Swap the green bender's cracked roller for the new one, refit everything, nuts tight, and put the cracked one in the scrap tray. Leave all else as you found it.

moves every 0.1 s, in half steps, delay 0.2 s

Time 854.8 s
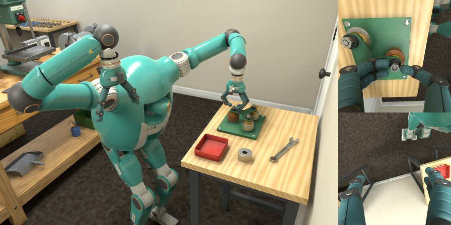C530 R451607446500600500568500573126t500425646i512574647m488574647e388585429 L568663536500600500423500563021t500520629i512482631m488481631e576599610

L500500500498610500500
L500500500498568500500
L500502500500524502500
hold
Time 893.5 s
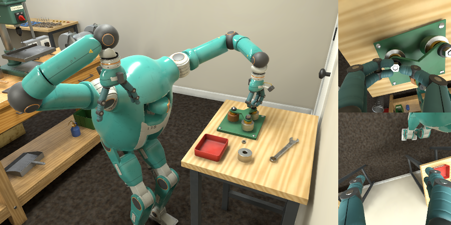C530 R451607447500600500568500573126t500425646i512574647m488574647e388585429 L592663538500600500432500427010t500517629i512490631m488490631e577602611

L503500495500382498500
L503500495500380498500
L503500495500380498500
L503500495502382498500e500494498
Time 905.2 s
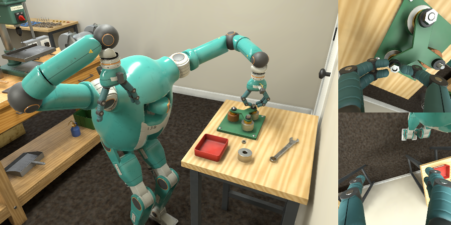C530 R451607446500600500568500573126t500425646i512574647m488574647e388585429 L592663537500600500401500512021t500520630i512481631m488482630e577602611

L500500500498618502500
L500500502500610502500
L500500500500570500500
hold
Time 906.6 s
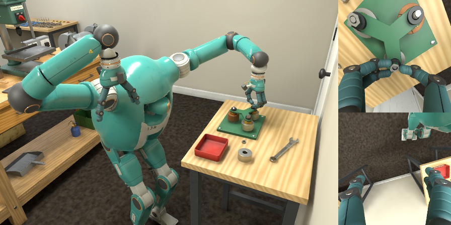C530 R451607446500600500568500573126t500425646i512574647m488574647e388585429 L592663537500600500464500593014t500518630i512487631m488487630e577602611

Li500505500m500502500
Lt500498500i500500499m500501499
Lt500495499i500501498m500502498
Lt500493497i500503497m500504497
Lt500495498
L500502500500492500500
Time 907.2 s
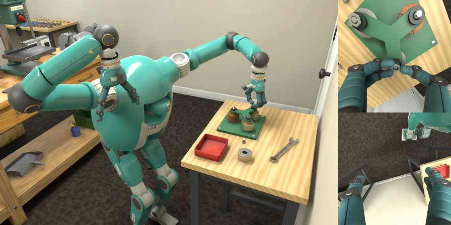C530 R451607446500600500568500573126t500425646i512574647m488574647e388585429 L592663537500600500464500593010t500518629i512491630m488490631e577602611

L500502500500450500500
L500500500500406500500
L500500500502386500500t500495498m500506497
L500500500502382498500i500504498e498492500
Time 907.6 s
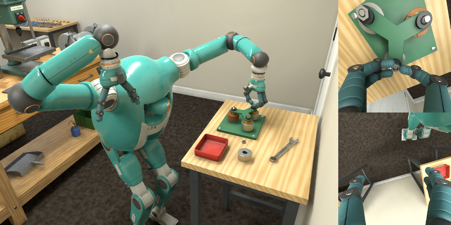C530 R451607446500600500568500573126t500425646i512574647m488574647e388585429 L592663537500600500441500581010t500517629i512492630m488490631e577602611

L500500500502382498500t500494497m500507496
L498500498500382498500
L498502498500380498500
L500502498500380500500m500508496
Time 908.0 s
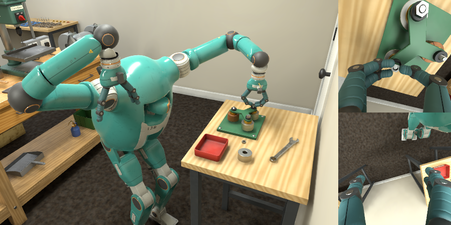C530 R451607446500600500568500573126t500425646i512574647m488574647e388585429 L593663537500600500400500507009t500517629i512492630m488489631e577602611

L500500498502382500500
L499500496502382498500e500494498
L499502496502382498500
L499502496500380498500
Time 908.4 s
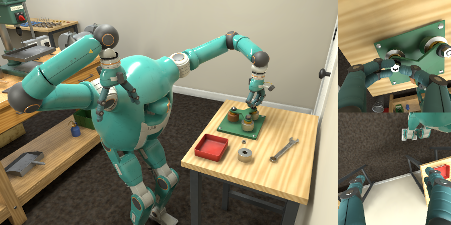C530 R451607446500600500568500573126t500425646i512574647m488574647e388585429 L593662538500600500432500427009t500517629i512492630m488489631e577602611

L499502496500380498500
L499502496500382498500
L501502494500382500500
L501502494500382500500e499492496
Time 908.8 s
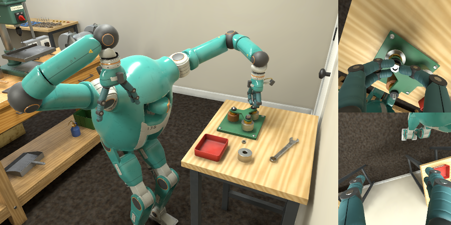C530 R451607447500600500568500573126t500425646i512574647m488574647e388585429 L592662538500600500515500401009t500516629i512492630m488488631e577601611

L501502494502382498500
L503500495502380498500
L503502495500380498500
L503502495500380498500
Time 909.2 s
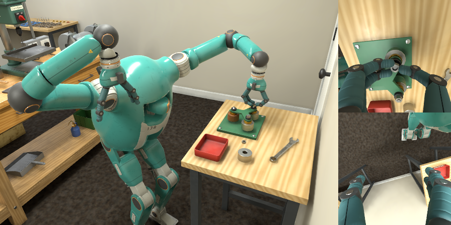C530 R451607447500600500568500573126t500425646i512574647m488574647e388585429 L592662538500600501586500449009t500516628i512492630m488488631e576600611

L503502495502382498500
L503502495502382498500m500510495
L503502495500380498500
L506502497500380498500e500496498
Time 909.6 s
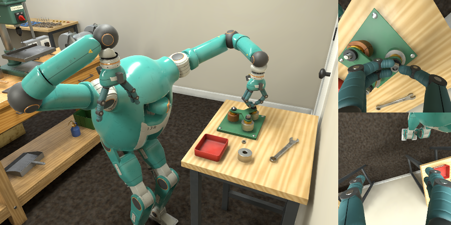C530 R450607446500600500568500573126t500425646i512574647m488574647e388585429 L592662538500600500594500534009t500516629i512492630m488488631e576601611

L506502497502380500500
L506502499502388500500
L504502499500430498500
hold
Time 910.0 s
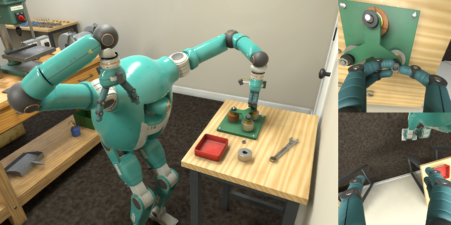C530 R450607446500600500568500573126t500425646i512574647m488574647e388585429 L592662537500600500533500594009t500517629i512492630m488489631e576600611

L504502499500496500500i500503499m500509495
hold
Lt500496498i500502499m500507496
L504502501500506500500t500499500i500501500m500502499
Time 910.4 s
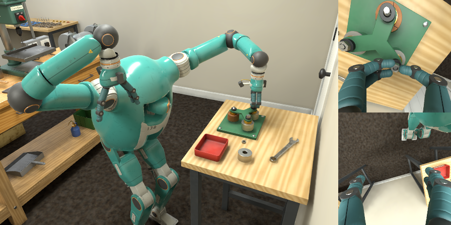C530 R451607446500600500568500573126t500425646i512574647m488574647e388585429 L592662537500600500512500599009t500517629i512492630m488489631e576600611

L504502501500516500500t500501500i500499500m500499500
L504502501500552500500t500502500i500498500m500498500
L504502501498592500500t500504500i500496500m500496500e500498498
L504502499498610502500t500505500i500496500m500495500
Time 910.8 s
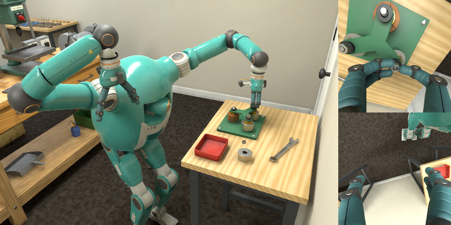C530 R451607446500600500568500573126t500425646i512574647m488574647e388585429 L592662537500600500522500598010t500517629i512491631m488489631e577600611

L502500500498612502500i500491499m500494500
L500500500500612500500t500500501i500491499
L500500500498612500500t500498501
L500500500498612502500i500498500e498494500
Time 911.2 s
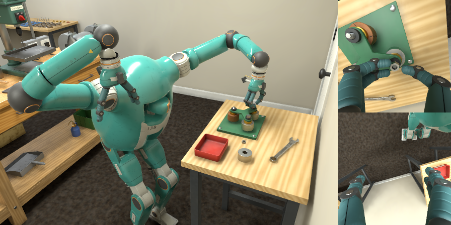C530 R451607446500600500568500573126t500425646i512574647m488574647e388585429 L593662537500600500585500552021t500522629i512484630m488483631e577600610

L500500500498612500500i500501501
L500498498498614500500
L500500500500614500500
L502500500500612500500i500501500
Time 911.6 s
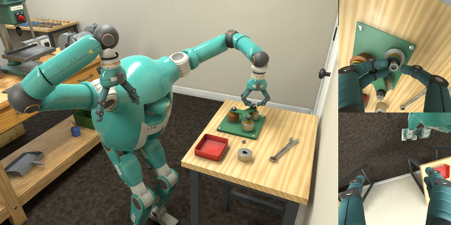C530 R451607446500600500568500573126t500425646i512574647m488574647e388585429 L592662537500600499596500471022t500520630i512480631m488481631e576600611

L500500500500612502500
L500500500498612502500
L500500498498612502500
L500500500498612500500e498494500
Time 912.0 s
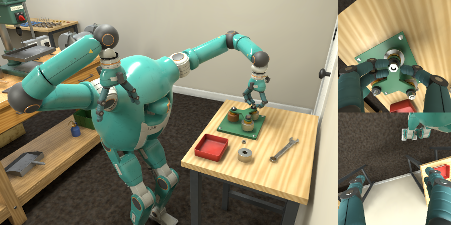C530 R451607446500600500568500573126t500425646i512574647m488574647e388585429 L593662537500600500542500409022t500520630i512481631m488481631e577601610

L500500500498612500500
L498500500498612500500
L498502500500612502500
L500500500500612502500
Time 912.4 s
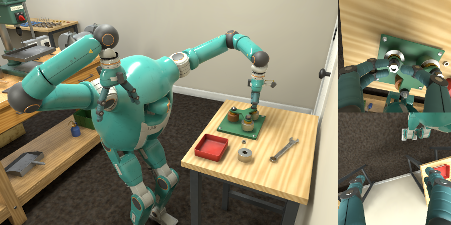C530 R451607446500600500568500573126t500425646i512574647m488574647e388585429 L593662537500600500461500408022t500520630i512481631m488481631e577601611

L500500500498612500500
L500500500498612500500
L500500500498612502500
L500500500500612502500e500496498
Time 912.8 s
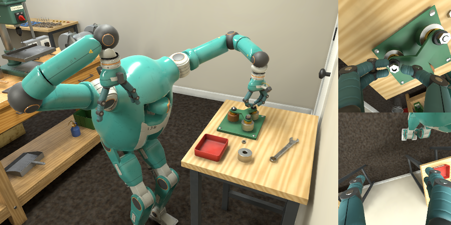C530 R451607446500600500568500573126t500425646i512574647m488574647e388585429 L592662537500600500405500468022t500520630i512481631m488481631e577602611

L500500502500612500500
L500498500498612500500
L500500500498604502500
L500502500500566502500
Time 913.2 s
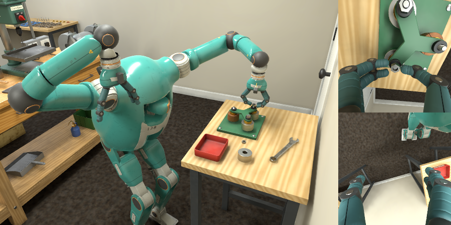C530 R451607446500600500568500573126t500425646i512574647m488574647e388585429 L592662537500600500413500549022t500520630i512481631m488481631e577602611

L500500500500524500500
hold
L500500500500500500500
Lt500496500i500505500m500505500
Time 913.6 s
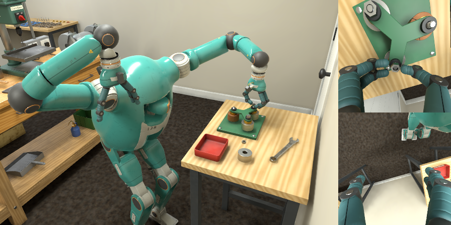C530 R451607446500600500568500573126t500425646i512574647m488574647e388585429 L592662537500600500439500579022t500520630i512481631m488481631e577602611

Lt500495500
Lt500498500i500505500m500506500
Lt500501500i500505500m500506500
Li500505500m500506500
Lt500501499i500505499m500506499
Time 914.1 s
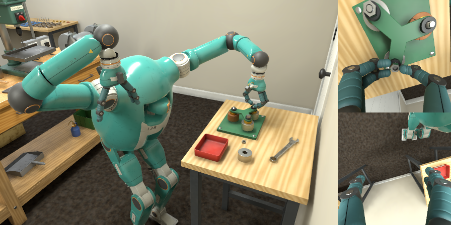C530 R451607446500600500568500573126t500425646i512574647m488574647e388585429 L592662537500600500439500579015t500518630i512486631m488486631e577602611

Li500505499m500503499
Li500505500m500500499
Li500505500
Lt500496499i500501499m500503499
Lt500494498i500502497m500505498
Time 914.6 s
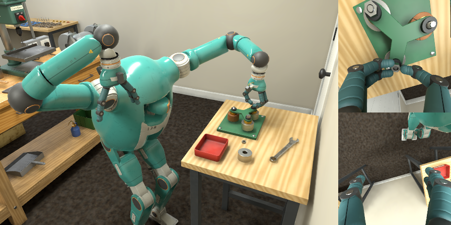C530 R451607446500600500568500573126t500425646i512574647m488574647e388585429 L592662537500600500439500579011t500520629i512492631m488490631e577602610

Lt500493498i500503497
L500500502500492500500
L500500502500454500500t500495498
L500500500500412498500m500506497
L500502500502392498500
L500502500502388500500e500494498
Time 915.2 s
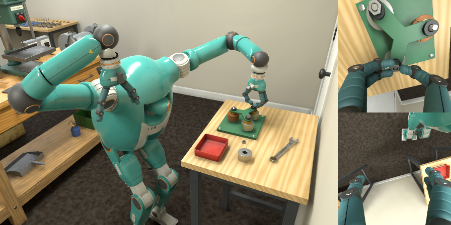C530 R451607446500600500568500573126t500425646i512574647m488574647e388585429 L592662537500600500428500570010t500517629i512492631m488490631e577602611

L500502500500388500500t500495497i500504497
L498500498500388498500t500494497i500505497m500507496
L498500498502388500500m500508496
L498500498502388500500
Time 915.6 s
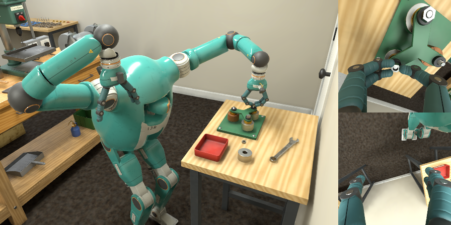C530 R451607446500600500568500573126t500425646i512574647m488574647e388585429 L593662537500600500400500495009t500517629i512492630m488490631e577602611

L498500498500388498500
L497500496500390498500e498492500
L499502496500390500500
L499502496500388500500
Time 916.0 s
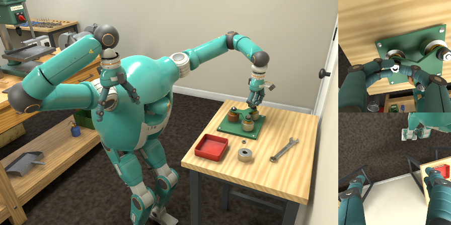C530 R451607446499600500568500573126t500425646i512574647m488574647e388585429 L593662538500600500437500422009t500517629i512492630m488489632e577602611

L499500496502388498500
L499500494502388498500
L501500494500388498500
L501500496500388498500
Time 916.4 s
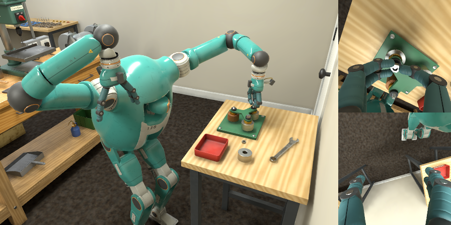C530 R451607447500600500568500573126t500425646i512574647m488574647e388585429 L593662538500600500515500401009t500517629i512492630m488489632e577601611

L501502496500388498500e499494496
L501500496502388498500
L503500495502388498500
L503500495500388498500
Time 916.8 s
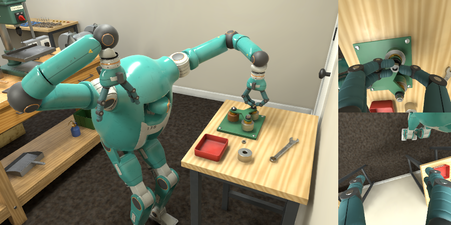C530 R451607447500600500568500573126t500425646i512574647m488574647e388585429 L592662538500600500584500445009t500517629i512492630m488489632e576601611

L503500495500388498500
L503500495500388500500
L503500495500388500500e500496498
L504500497500396498500
